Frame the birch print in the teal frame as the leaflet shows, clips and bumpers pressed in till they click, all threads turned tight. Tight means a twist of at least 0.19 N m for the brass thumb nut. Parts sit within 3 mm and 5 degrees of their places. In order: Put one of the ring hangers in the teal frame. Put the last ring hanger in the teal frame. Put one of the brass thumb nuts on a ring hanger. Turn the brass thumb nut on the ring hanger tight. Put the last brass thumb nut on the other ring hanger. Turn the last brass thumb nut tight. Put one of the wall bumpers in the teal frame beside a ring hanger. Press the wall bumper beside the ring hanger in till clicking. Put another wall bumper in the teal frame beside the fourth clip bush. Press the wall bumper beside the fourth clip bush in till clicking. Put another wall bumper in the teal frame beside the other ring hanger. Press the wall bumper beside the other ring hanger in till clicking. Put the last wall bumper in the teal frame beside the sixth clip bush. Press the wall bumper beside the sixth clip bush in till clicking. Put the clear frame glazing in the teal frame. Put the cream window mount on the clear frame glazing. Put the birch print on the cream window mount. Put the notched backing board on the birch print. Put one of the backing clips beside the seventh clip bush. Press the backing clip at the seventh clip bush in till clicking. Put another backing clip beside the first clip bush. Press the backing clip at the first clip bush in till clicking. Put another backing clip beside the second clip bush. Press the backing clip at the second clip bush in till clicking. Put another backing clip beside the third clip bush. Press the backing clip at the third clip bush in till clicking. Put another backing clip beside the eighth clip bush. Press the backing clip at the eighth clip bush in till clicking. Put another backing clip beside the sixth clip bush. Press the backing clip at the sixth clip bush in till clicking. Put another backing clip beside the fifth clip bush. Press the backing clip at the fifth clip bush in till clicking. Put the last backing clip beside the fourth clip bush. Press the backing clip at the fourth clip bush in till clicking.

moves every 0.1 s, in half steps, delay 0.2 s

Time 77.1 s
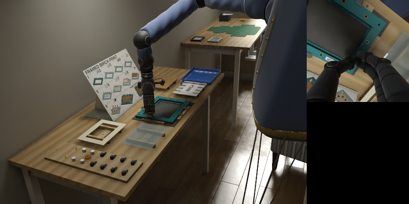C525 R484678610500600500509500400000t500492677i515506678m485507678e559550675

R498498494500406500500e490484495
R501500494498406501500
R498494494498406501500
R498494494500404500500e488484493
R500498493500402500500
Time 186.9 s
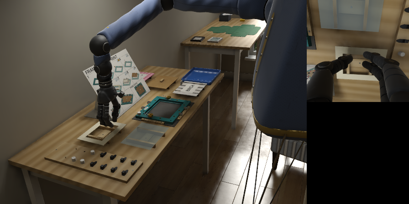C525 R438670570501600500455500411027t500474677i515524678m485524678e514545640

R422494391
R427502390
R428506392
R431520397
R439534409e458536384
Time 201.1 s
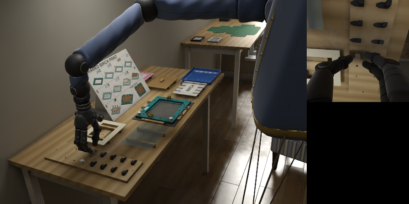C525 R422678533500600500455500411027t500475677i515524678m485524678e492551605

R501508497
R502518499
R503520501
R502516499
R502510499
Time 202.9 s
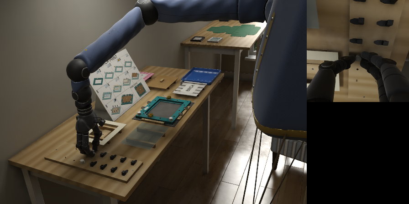C525 R422683534500600500455500411012t500482677i515517678m485517678e492554604

R501500494500502500500i500499500m500495500
Rm500494500
Rt500505499i500498499m500499499
Rt500508498i500495498m500498498
Rt500511496i500492497m500495497
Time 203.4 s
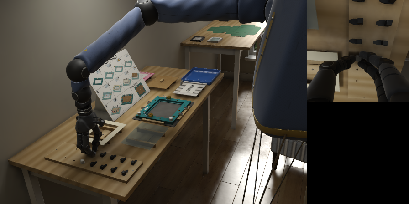C525 R422683533500600500454500411007t500482677i515513678m485510678e492554604

hold
hold
R501498497t500509497
R501496497
R501492497
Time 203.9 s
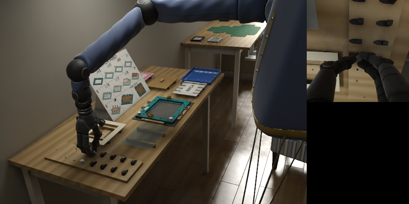C525 R422683533500600500454500411003t500485676i515512678m485510677e492554604

R501482497
R501470497e496482498
R506454506t500507497i500494498m500496498
R516434521t500506498i500495498m500497499
R530438550
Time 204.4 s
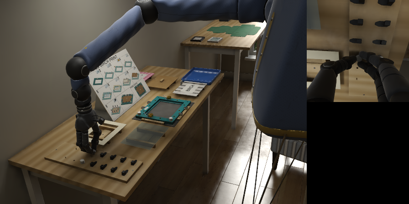C525 R422680533500600500454500411003t500486676i515512678m485510677e492552605

R546462582e541470578
R560486604t500507497i500494498m500496498
R563492612t500508497m500495498
R566498612t500509496i500493497
R564498614e572492594
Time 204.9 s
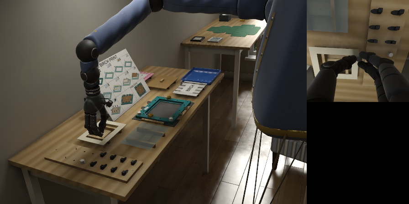C525 R432669550499600500454500411003t500486676i515512678m485510678e502543623

R566498612t500507497m500496498e575490587
R566496612t500506498i500495498m500497499e581494585
R565496615e586498582
R565496615i500494498e588494577
R564496614m500496498e589496571
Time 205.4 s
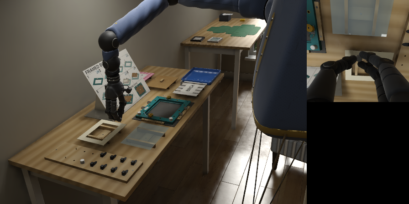C525 R449669582499600500454500411003t500486676i515513678m485510678e523541649

R563496612e590498566
R564500614e595502562
R564496614e600502559
R566496612e597504551
R564494614e596502545
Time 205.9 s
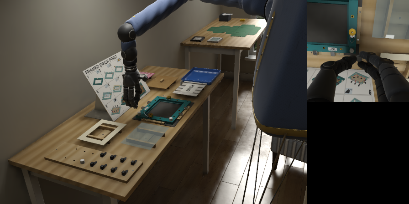C525 R467668614500600500454500411003t500486676i515513678m485510677e549539669

R564496614e595504541
R564498614e595506536
R562500610e592508531
R558506605e583510525
R548520586e557514515
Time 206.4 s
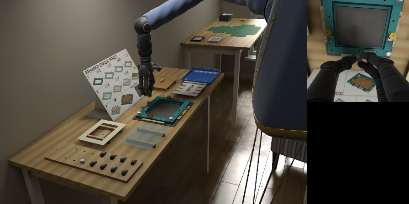C525 R485668646500600500454500411003t500486676i515513678m485510677e577539682

R533538555
R516542528t500508496i500493497m500495498
R505528508
R502512499t500508497
R502502496
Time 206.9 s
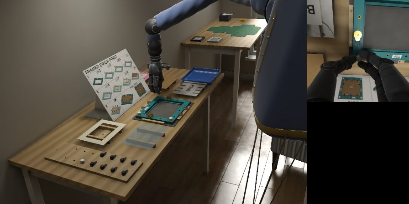C525 R496676667500600500454500411003t500486676i515513678m485510677e591543686

hold
hold
hold
R502498499
R502502499
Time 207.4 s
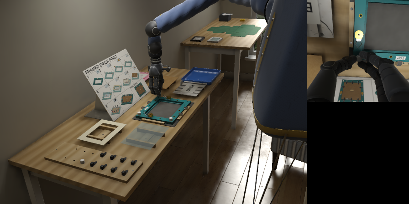C525 R496678667500600500454501411003t500486676i515512678m485510677e591544686

R504502500500498500500
R504500500
R503500501
R502502499
hold
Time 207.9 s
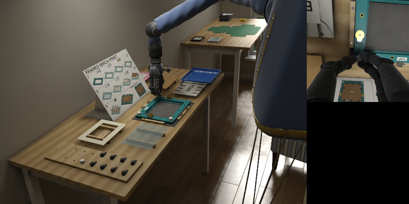C525 R496679667500600500455500411003t500486676i515512678m485510677e591544686

R501498497
R501498497
hold
R502498496
hold
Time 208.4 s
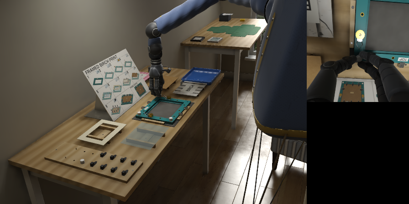C525 R496680668500600500455500411003t500486676i515512678m485510677e591545686

R503498498
R502498499t500506498i500494498m500496499
R500498500i500495498m500497499
R501500497
hold
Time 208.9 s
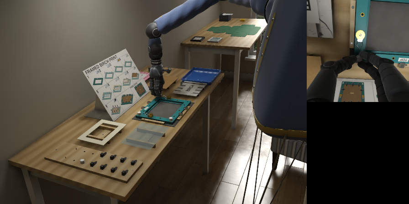C525 R496680668500600500455500411003t500486676i515513678m485510678e591545686

R502500496
R501502497
R501502497
R501502497
hold
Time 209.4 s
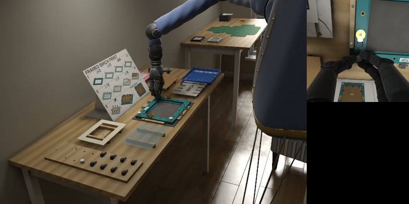C525 R496682668500600500455501411003t500486677i515513678m485510678e590545686

Rt500507497i500494498m500496498
R502498496t500508497i500493498m500495498
Rt500509496
Rt500507497i500494498m500496499
Rt500501498i500500499m500502500
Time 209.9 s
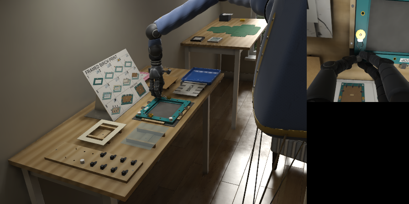C525 R496682668500600500455500411003t500486677i515512678m485510677e590545686

Rt500494500i500506500m500509501
Rt500492500i500509500m500511501
Rt500492501i500509501m500511501
Rt500496500i500505500m500506500
Rt500499500m500504500
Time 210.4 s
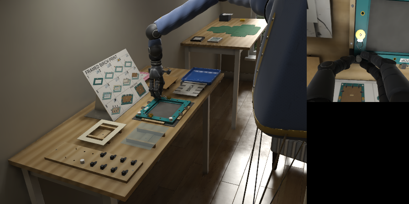C525 R496682668500600500455500411016t500479676i515518678m485517678e590545686

hold
R501492497m500500501
R501484497m500499500
R501476497i500499500
R500470496e507486503
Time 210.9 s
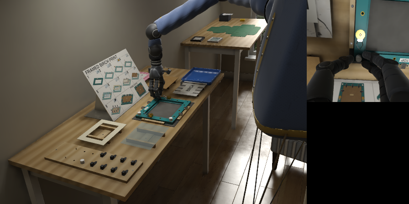C525 R496681667500600500455500411022t500477677i515522678m485522678e590545686

R495472484
R485484467500500500500
R486498464
R491504479
R498506494
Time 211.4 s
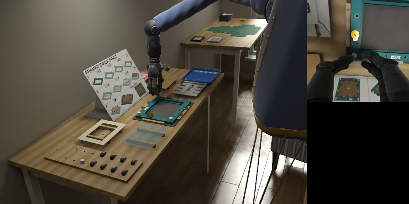C525 R494676663500600500455500411021t500477677i515521678m485521678e589543686

R502506499
R503506498
R502508496
R502512496
R502516496t500500501
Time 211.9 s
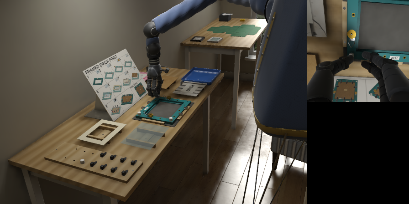C525 R493678662500600501455501411021t500478676i515521678m485521678e587544685

R502516496
R502516496
hold
Rt500500502
hold
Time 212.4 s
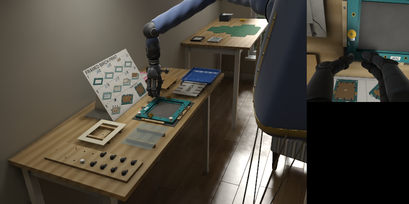C525 R493679662501600502455502411021t500478676i515521678m485521678e586544685

R502508496t500496502i500504500m500503500
R502496496t500495502
R496474486t500494502i500503500
R487450468e500478500
R473446439t500499499
R458468408t500501498
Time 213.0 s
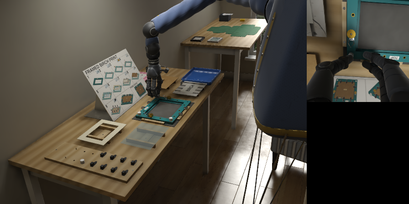C525 R493677661501600501455501411027t500474678i515524678m485524678e587544685

R445490388t500502499e413498473
R437498384e401500464
R438498383e400498460
R440496382e402502456
R443498382e405506452
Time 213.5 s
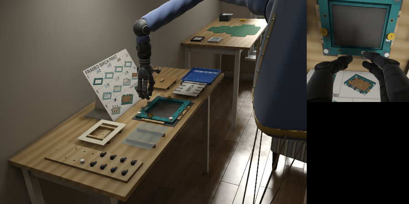C525 R480670637500600501455501411027t500474677i515524678m485524678e569540679

R441496383e406508447
R438496383e403508439
R440498382e405510435
R438496383e411510432
R441498383e412510426
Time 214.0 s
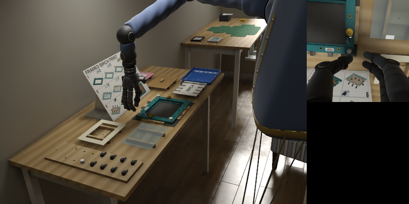C525 R463670606500600500455501411027t500474677i515524678m485524678e541540664

R441498383e416512421
R438496383e417514416
R441500383e421518411
R439492384e424510409
R441500383e429518405
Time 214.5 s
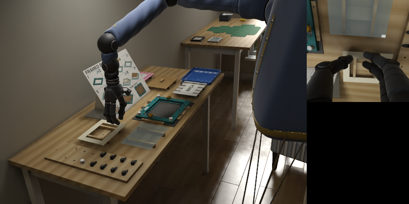C525 R446671574501600500455501411027t500474677i515524678m485524678e516542642

R438496383e433514400
R443504382e438520393
R438500383e442516392
R442512388
R446526394
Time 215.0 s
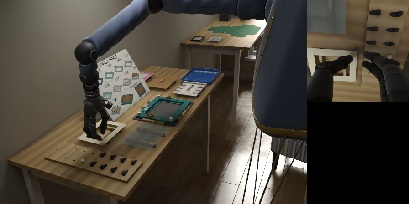C525 R428670542501600500455500411027t500474677i515524678m485524678e497544615

R461538418
R475530450
R489516479
hold
hold
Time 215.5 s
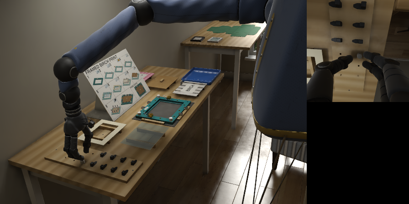C525 R415677518501600500455501411027t500474677i515524678m485524678e486552590

hold
hold
R501510497
R502518499e495510489
R502520499
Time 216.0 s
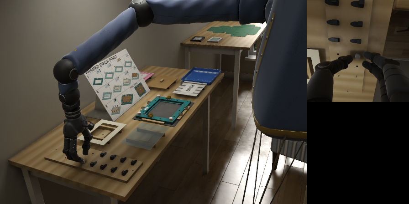C525 R415678517500600500455500411027t500474677i515524678m485524678e486553589

R502514499
R502512499
R502506499
hold
hold
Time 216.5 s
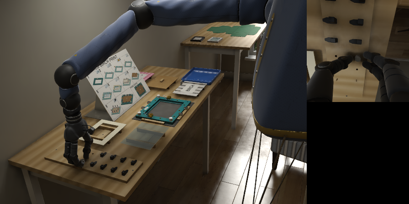C525 R415683517500600500455500411027t500474677i515524678m485524678e486555588

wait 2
Rt500505500i500495500m500495500
hold
Rt500506500
Rt500505500i500495500m500495500
Rt500505500m500495500
